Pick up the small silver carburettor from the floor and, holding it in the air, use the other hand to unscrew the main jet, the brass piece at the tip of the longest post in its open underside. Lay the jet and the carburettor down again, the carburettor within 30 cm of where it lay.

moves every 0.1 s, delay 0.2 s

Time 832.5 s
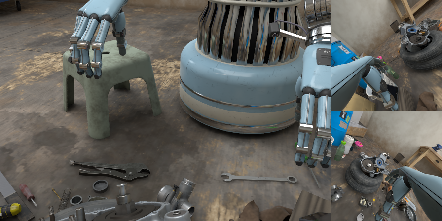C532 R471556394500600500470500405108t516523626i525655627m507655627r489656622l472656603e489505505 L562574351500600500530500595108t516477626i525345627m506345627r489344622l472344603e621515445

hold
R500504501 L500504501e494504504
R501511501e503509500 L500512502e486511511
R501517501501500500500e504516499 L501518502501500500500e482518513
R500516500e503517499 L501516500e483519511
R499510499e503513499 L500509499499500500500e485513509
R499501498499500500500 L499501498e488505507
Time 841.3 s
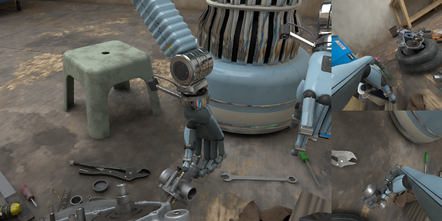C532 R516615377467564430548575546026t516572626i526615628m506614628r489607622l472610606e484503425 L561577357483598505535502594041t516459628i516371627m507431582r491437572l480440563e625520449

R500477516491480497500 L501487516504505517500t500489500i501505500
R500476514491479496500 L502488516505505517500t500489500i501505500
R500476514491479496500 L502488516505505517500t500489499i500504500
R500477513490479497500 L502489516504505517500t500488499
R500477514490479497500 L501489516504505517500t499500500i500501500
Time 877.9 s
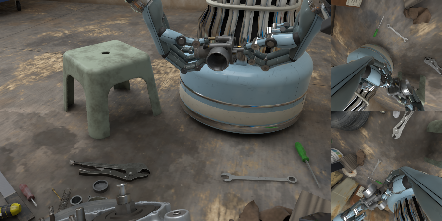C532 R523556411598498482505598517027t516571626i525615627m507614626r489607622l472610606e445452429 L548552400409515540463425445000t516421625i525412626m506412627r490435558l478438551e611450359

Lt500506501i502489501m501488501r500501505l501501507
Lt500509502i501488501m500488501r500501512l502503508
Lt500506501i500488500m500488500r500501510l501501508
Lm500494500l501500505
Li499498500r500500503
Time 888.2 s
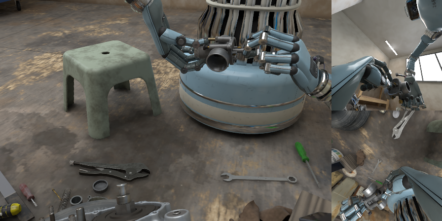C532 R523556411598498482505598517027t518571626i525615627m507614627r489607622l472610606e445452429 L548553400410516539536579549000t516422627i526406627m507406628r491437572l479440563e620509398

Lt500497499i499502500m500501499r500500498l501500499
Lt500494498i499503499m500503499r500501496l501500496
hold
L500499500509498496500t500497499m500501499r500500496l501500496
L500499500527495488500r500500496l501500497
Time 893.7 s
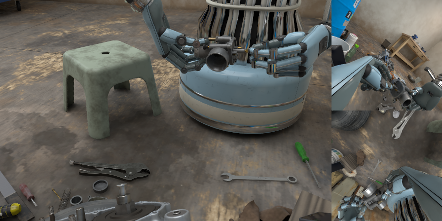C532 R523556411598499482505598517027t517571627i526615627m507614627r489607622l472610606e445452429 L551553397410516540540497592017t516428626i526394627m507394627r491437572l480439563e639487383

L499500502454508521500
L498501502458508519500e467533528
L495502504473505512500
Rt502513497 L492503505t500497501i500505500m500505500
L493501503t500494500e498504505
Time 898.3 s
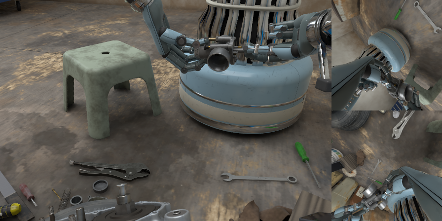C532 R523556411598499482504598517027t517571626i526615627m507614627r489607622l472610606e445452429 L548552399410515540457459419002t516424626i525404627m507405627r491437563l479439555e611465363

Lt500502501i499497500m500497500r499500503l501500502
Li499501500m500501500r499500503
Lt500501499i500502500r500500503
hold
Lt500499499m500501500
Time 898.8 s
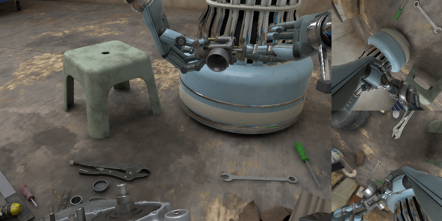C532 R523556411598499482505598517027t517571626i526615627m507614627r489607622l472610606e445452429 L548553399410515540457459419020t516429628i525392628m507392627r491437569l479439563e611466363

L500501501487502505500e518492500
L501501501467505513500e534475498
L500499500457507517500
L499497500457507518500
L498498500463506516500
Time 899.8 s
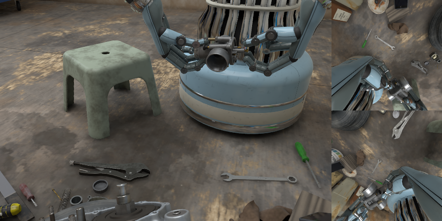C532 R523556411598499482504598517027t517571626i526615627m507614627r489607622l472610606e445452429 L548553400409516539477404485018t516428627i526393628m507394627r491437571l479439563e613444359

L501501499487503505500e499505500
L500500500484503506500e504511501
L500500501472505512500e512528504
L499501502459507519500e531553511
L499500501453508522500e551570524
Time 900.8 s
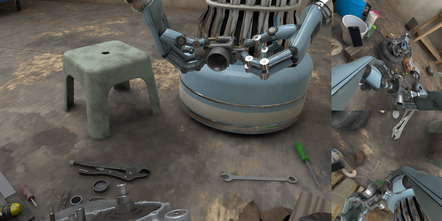C532 R523556411598499482504598517027t516571626i526615627m507615627r489607622l472610606e445452428 L547553399410517540526448581018t516428627i526393628m507394627r491438571l479439563e632478373

L500500503452509523500
L500500503452509522500
L500501502454509521500
Rt502513497 L499501501457508519500t500498500i500504500m500504500e473531528
L499501502472506513500t500493500i500505500m500505500
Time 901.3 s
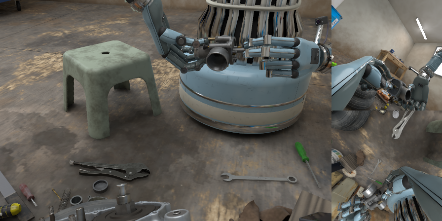C532 R523556411598499482504598517027t516571626i526615627m507615627r489607622l472610606e445452429 L548553399409517539542544579018t516428627i526393628m507394627r491438571l479439563e628500390

L501501502489502504500i500505500m500505500
L500500500t500497500i500505500m500505500
Li500505500m500505500
Lt500494498i500505500m500505500
L500500500502500500500i500505500m500505500
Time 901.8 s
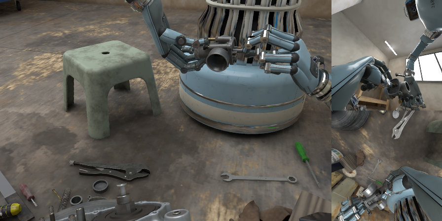C532 R523556411598499482504598517027t517571626i526615627m507614627r489607622l472610606e445452429 L548553400410517539536580548006t516422627i526400628m507400627r491438571l479439563e619509397

L500500500516497493500t500496499i500501500m500501500r499499499l501500499
L500499500534494485500t500497499i499500499m500500499r499500496l501500496
L501498500544492481500t500496499i499500499e541470482
L501499500547491479500r500500496l501500496
L501500500548491478500m500502500r500500496l501500497e532463480
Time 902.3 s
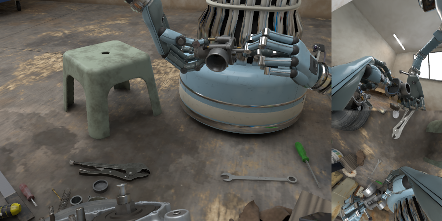C532 R523556411598499482505598517027t517571626i526615627m507614627r489607622l472610606e445452429 L548553399409517539539568562000t516419626i526405627m507405627r491437571l480439563e627505395

L500499500549491479500t501497499i499503500m500505500r500500496l501500497
L500499500549492479500r500500496l501500497e519458478
L501498500548492479500r500500496l500500497e509456474
L501499501548492479500r499500496l500500497
L500500501548492479500t500497499r499499497l500500497e486451467
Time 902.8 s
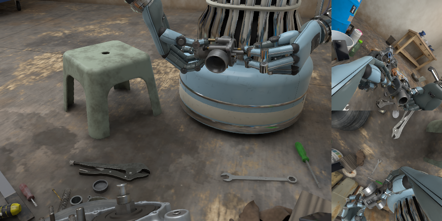C532 R523556411598499482505598517027t518571626i526615627m507614627r489607622l472610606e445452429 L548553399409517539532467589000t516417625i525407627m507403628r491438564l479439556e643485384

Rt499514496i497482496m500490497 L500498501541493482500l500499497
L499498501531495487500m500506498r500498498e467458469
L498500500525496489500e451458468
R501499500 L499500498523497489500
L499500497529496487500r499498499
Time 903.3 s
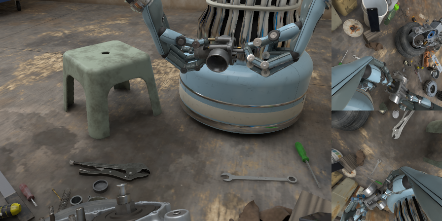C532 R523556411598499482504598517027t518571626i525615627m507614627r489607622l472610606e445452428 L548553400409516539502409542000t517417625i525409627m507401628r490437559l478438552e635461368

L499502497539493482500
L499502497546492478500
L499501497548493478500
L499501497548493478500
L499501498547492478500
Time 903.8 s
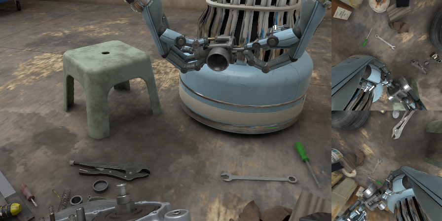C532 R523556411598499482504598517027t517571626i525615627m507614627r489607622l472610606e445452429 L548553400409516538472408472000t516419626i525408627m507400628r490435557l478438551e613444359

L500501498534494484500t500498499m500503499
L500501498515497494500t500501500m500499500
Lt500502500i500498500m500497500
Lt500506501i500496500m500495500
Lt500508501i500489500m500492499r500502503l501501503
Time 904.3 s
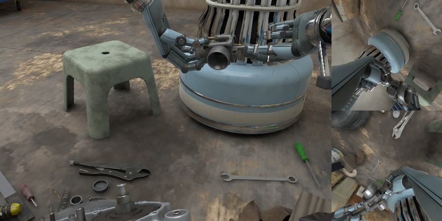C532 R523555411598498482505598517027t516571626i525615627m507614627r489607622l472610606e445452429 L548553399410517540456458420000t517418625i525407627m508400628r490435557l478438551e611464362

Lt500509500i500490500m499495499r500501505l501502504
L500500500500500500500t500505500m499498499r500501509l502503505
Li501497500m500501500r500500508l501500506
Lm500501500l501500505
Ll501499503
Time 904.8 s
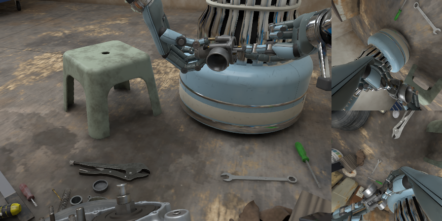C532 R523556411598499482504598517027t516571626i525615627m507615627r489607622l472610606e445452429 L548553399410516540457459420017t517428626i525395627m507393627r490437563l479440556e611465362

Lr500500503l501500502
Ll501499502
Lr500500502
L501501501487502505500r500500501e516491500
L501501502467505513500r500500501
L501499501457507518500
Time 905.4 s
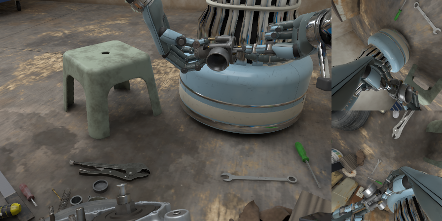C532 R523556411598499482504598517027t516571626i525615627m507615627r489607622l472610606e445452429 L548553399410517540457456421018t516428626i526394627m507393627r491437571l479439562e611465362

L500497500458507518500e508460495
L499498501463507516500
L499497502470506513500
L498496501477504511500e464479494
L499498499480503509500e481494497
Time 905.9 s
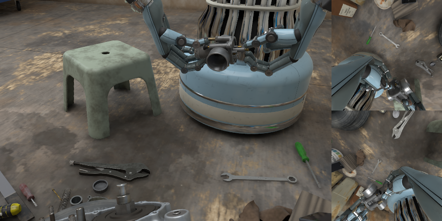C532 R523556411598499482504598517027t516571626i525615627m507615627r489607622l472610606e445452429 L548553400409517539471408473018t517428626i526394627m507393627r491437572l479439562e618447360

L501501499480503507500e496505499
R500499500 L502501500476504509500e504517501
L500500501465507515500e520538506
L499501501456508520500e543562516
L500500500452508521500e558573531
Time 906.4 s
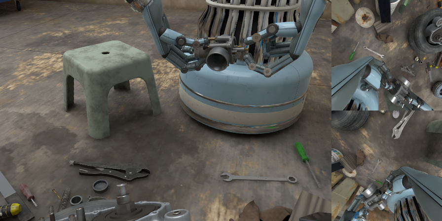C532 R523556411598499482504598517027t516571626i525615627m507615627r489607622l472610606e445452429 L548552400409517539489402516018t517428626i526394627m507393627r491437572l479439562e609446359

L501499499451508522500e560572543
L502499499451508522500e552564551
L503501499451508522500e530555547
L503501500451508522500
L502501502452508522500e486543528
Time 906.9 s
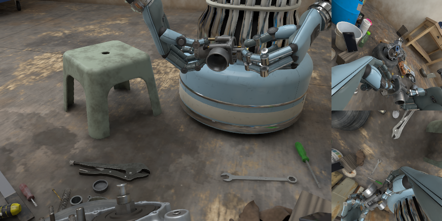C532 R523556411598499482504598517027t516571626i525615627m507615627r489607622l472610606e445452429 L548553400410518539530462587018t517428626i526394627m507393627r491437572l479439562e635480376

L501500502452509522500
L500500502452509521500e470535522
L499501501453509521500e469533525
L499501501460508518500t500494500i500505500m500505500
L501502501478504509500e485516516
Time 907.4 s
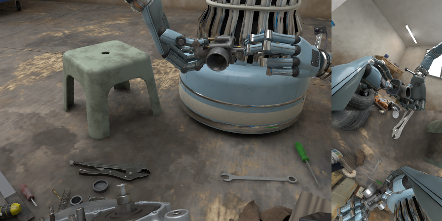C532 R523556411598499482504598517027t516571626i525615627m507615627r489607622l472610606e445452429 L548552400409517538541557571018t517428626i526394627m507393627r491437572l479439562e628501391

L500501501493501502500t500494500i500505500m500505500
Li500505500m500505500
Lt500502500i500505500m500505500
Li500505500m500505500
L500500499506499498500i500504500m500505500
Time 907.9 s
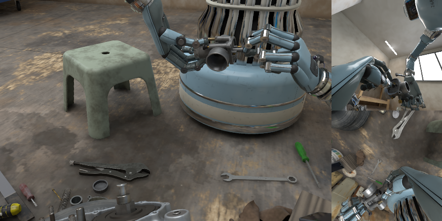C532 R523556411598499482504598517027t516571626i525615627m507615627r489607622l472610606e445452429 L548553400409517538536580549004t517422626i526402627m507401627r491437572l479439562e620509397

L500500499523496490500t500497500
L500500500539492483500t500495500e538476485
L501499500547491480500t500497500m500500499
L501500500549491479500m500500499e535465482
L501499499548491479500t500498499i499501500m500502499
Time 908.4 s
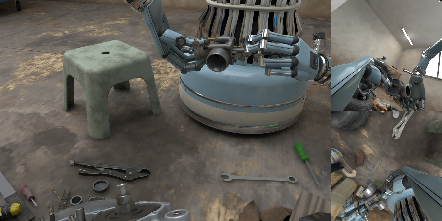C532 R523556411598499482504598517027t516571626i525615627m507615627r489607622l472610606e445452429 L548553400409517538541547578000t516421627i526406627m507406628r491437572l479439562e629504394

L501499500548491479500t500496499i499502500m500504499r500500498l501500498e523461480
L501499500548491479500t500495499i499502500m500506499r500501496l501500496
L501499500548491479500e505456473
L501499500549492480500r500500496l501500497
L501500501546492481500t500497499r500500496l501500497
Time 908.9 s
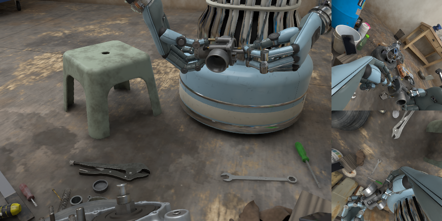C532 R523556411598499482504598517028t517571626i525615627m507614627r489607622l472610606e445452429 L548553400409518538525450583000t516418626i525408627m507406627r491437569l480439560e644484384

R500499500 L500499501537494484500l501500497e472456467
L498498500528495488500r499500496l500500497e453454464
L499500499524496489500r499500496l500500497e442453467
L499501497525496488500r499500496l500500497
L500502497533494485500l500499497
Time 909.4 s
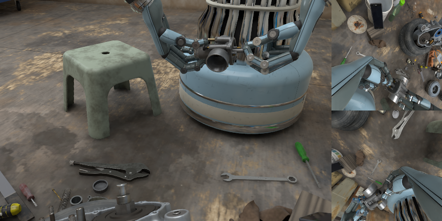C532 R523556411598499482504598517028t517571626i525615627m507615627r489607622l472610606e445452428 L548552401409516538496405530000t516417625i525410627m507405627r491438563l479439555e633460367

L500501497542493481500r500499498
L500501497547492478500r500498498l500499498
L499501497548492478500
L500502497548492478500
L500502497545492480500r499499499
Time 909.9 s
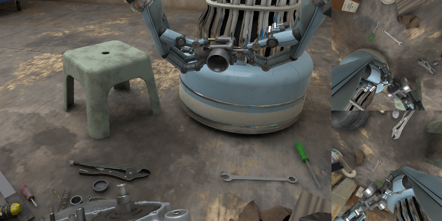C532 R523556411598499482504598517028t517571626i525616627m507615627r489607622l472610606e445452428 L548552400409516538467416456000t516416625i525411627m507406627r491437559l478437551e612445359

L501502498528495488500t500502500i501496500m500499499r499500502l501500502
L501502499509498496500t500508502i502489501m500492500r500500505l502502507
Lt500510502i501486501m500488500r500499508l501501507
Lt500510501i501487500m500488500r500500506l501501504
Li499491500m500491500l500500502
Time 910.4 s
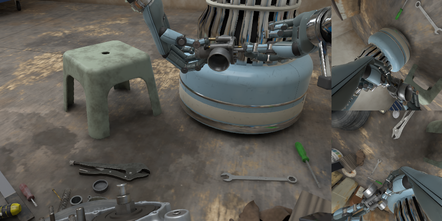C532 R523556411598499482504598517028t517571626i525615627m507615627r489607622l472610606e445452428 L548552399409517539458460419001t516421626i526403627m507403627r490437562l479439556e611464362

L500501500i499497500m500497500r500500503l501500502
Lt500501500i499500500m500501500l501500502
Lr500500503l501500502
Lm500501500l501500502
Lr500500502
